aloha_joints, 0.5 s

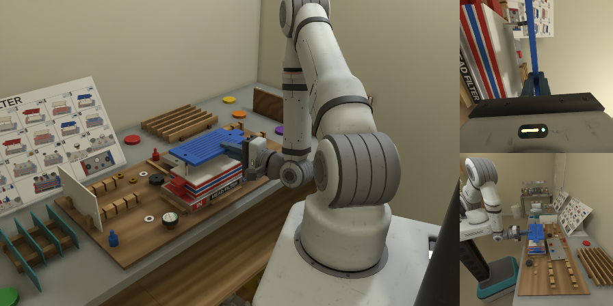R joints 62 60 137 -47 -99 -102, 411 -319 153, 96 -27 -4, 4 -2 100, 9. Torso joints 589. Base. Camera 55 580 703, 31 -81 -50, -93 -36 1
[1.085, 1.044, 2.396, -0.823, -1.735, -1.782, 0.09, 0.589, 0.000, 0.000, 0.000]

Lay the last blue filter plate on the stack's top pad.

[1.086, 1.058, 2.388, -0.826, -1.746, -1.790, 0.00, 0.589, 0.000, 0.000, 0.000]
